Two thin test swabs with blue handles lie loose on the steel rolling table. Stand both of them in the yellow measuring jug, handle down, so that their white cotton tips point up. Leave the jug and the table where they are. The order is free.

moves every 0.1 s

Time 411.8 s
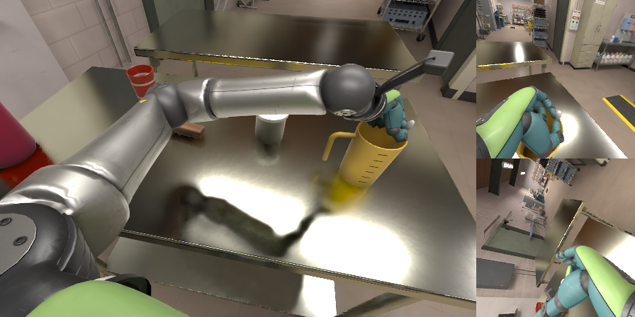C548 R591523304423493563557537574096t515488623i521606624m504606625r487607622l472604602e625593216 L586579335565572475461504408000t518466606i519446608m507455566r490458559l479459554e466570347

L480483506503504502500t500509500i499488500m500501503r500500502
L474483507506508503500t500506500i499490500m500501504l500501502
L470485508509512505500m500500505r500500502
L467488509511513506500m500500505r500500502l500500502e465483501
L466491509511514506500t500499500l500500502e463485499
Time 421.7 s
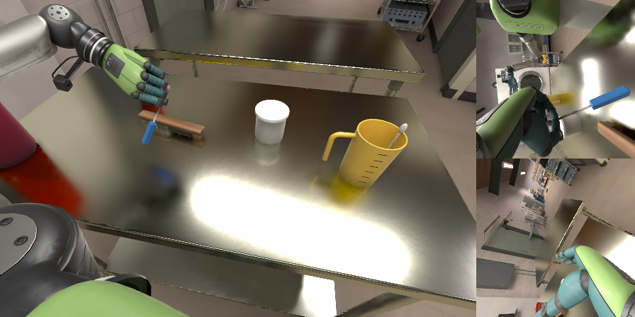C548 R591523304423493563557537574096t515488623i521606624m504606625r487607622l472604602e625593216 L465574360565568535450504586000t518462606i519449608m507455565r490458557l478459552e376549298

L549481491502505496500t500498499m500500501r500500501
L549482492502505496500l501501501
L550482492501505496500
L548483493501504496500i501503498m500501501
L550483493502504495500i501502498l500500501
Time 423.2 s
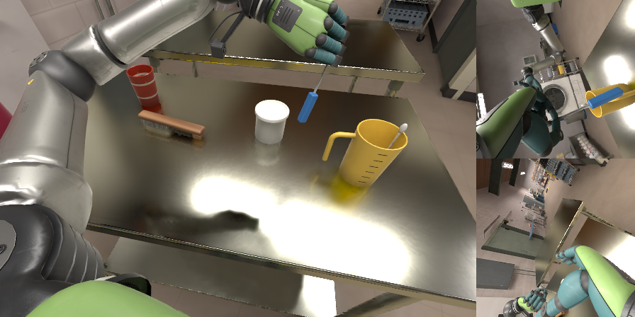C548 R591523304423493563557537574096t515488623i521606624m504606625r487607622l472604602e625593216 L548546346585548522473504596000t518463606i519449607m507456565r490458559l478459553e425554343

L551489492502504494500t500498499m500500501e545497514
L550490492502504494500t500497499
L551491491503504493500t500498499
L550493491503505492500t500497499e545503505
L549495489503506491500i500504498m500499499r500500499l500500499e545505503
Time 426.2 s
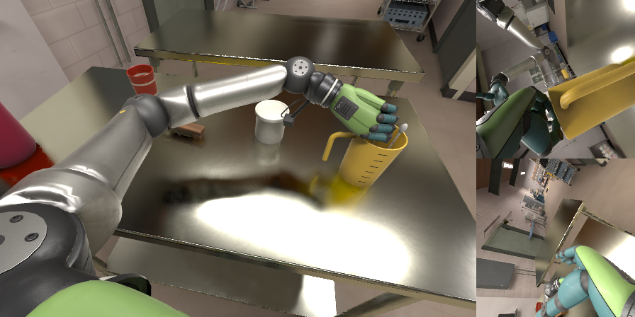C548 R591523304423493563557537574096t515488623i521606624m504606625r487607622l472604602e625593216 L582580340594532514485500599000t518462606i519449607m507456566r490458559l479459553e453577346

Lt500498499m500500501r500500501
Lt500499500i500501500
L500499500t500501500i500499500m500500499r500500499
L500498500m500500499r500500499
L498495500t500502500i500498500
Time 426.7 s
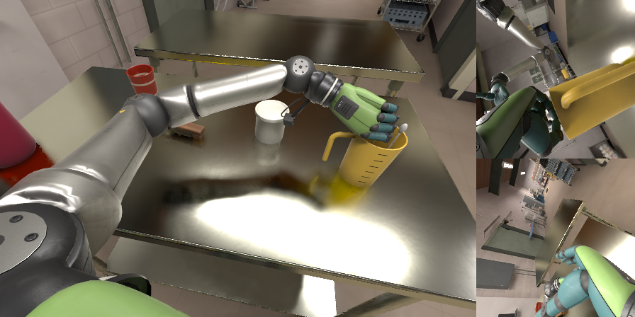C548 R591523304423493563557537574096t515488623i521606624m504606625r487607622l472604602e625593216 L582580340594532514485500599000t518463606i519448608m507456565r490458559l479460553e453577346

L495491499t500503500i500497500
L492484498t500506502i499492500m500500502r500500502l500500501e493489502
L490477497t499509499i498487500m500500505r500502503l500500503e491484503
L487466496t499511501i498487500m500500506r500502504
L486459494m499500506r500502503l500500503
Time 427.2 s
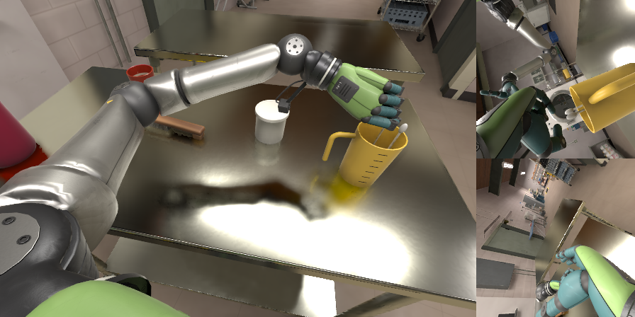C548 R591523304423493563557537574096t515488623i521606624m504606625r487607622l472604602e625593216 L577567339594532514485500599014t517474607i517434608m507457571r490460562l478460556e449570347

L488455493t500503500r500500502
L492456492m500500503r500500502l500500502e497475503
L496464493r500500502
L499475494m500500501r500500502
L500487496l500501501
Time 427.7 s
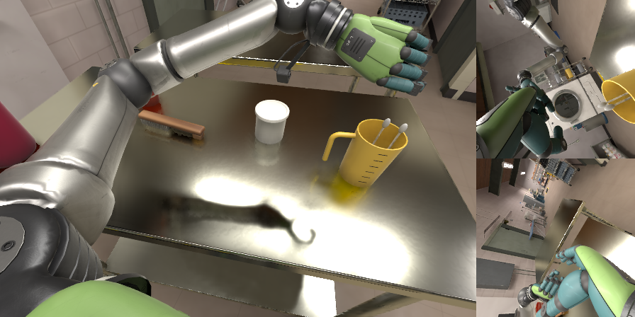C548 R591523304423493563557537574096t515488623i521606624m504606625r487607622l472604602e625593216 L574548335593533514485500599016t517475606i517431608m506457574r490460565l478460558e448560349

Lr500499501l501501501
L500499500
hold
L500500500
hold
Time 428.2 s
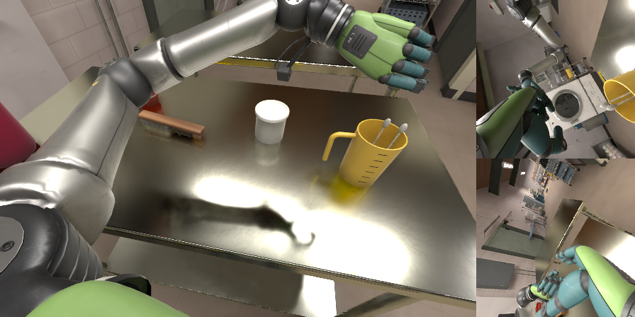C548 R591523304423493563557537574096t515488623i521606624m504606625r487607622l472604602e625593216 L573548335594532514485500599016t517475606i517431608m506457574r490460566l479461559e448559349

hold
hold
hold
hold
hold
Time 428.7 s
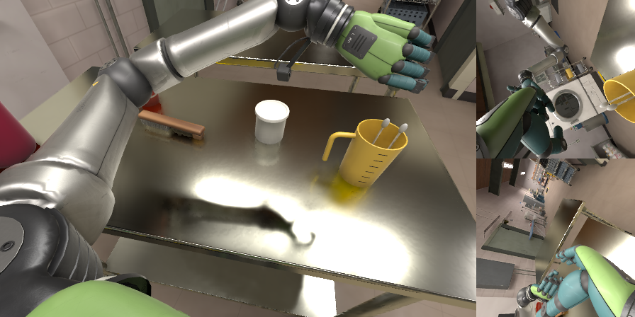C548 R591523304423493563557537574096t515488623i521606624m504606625r487607622l472604602e625593216 L573548335594532514485500599016t517475606i517431608m506457574r490460566l479461559e448559349

hold
hold
hold
hold
hold
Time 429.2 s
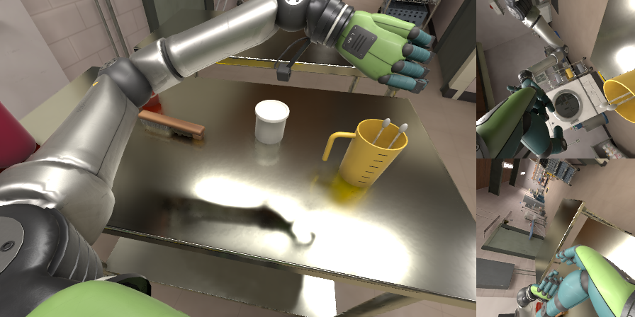C548 R591523304423493563557537574096t515488623i521606624m504606625r487607622l472604602e625593216 L573548335594532514485500599016t517475606i517431608m506457574r490460566l479461559e448559349

hold
hold
hold
hold
hold
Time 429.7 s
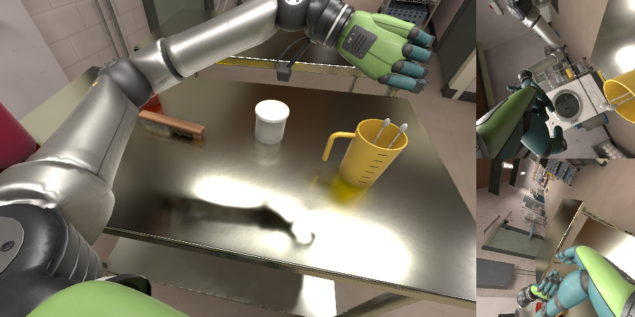C548 R591523304423493563557537574096t515488623i521606624m504606625r487607622l472604602e625593216 L573548335594532514485500599016t517475606i517431608m506457574r490460566l479461559e448559349

done
